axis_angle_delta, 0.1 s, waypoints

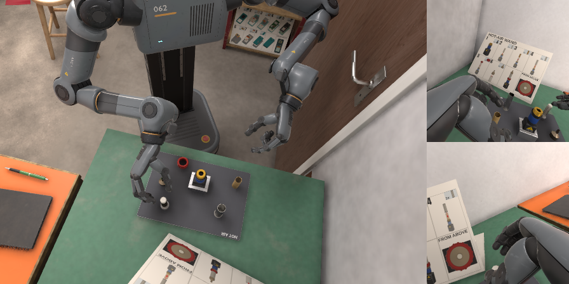R 539 -194 122, 75 25 -61, 30 -95 -2, 36, tips 17 20 124, 26 73 125, 6 73 124, -15 74 121. L 486 98 169, -3 -79 -61, -100 4 -1, 24, tips 17 -18 124, 26 -74 125, 6 -44 75, -13 -40 67. Camera 744 -187 864, -37 22 -90, 33 94 10

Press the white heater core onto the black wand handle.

right position: 0.6 0.1 -2.4; rotation: -0.42 -0.37 0.83 0.9; gripper: 3.7; thumb: 0.0 0.0 0.0; index: 0.0 0.0 -0.1; ring: 0.0 0.0 0.0
left position: 0.0 0.0 0.0; rotation: 0.06 -0.88 0.47 0.3; thumb: 0.0 0.0 0.0; index: 0.0 0.0 0.0; middle: 0.0 0.0 0.0; ring: 0.0 0.0 0.0
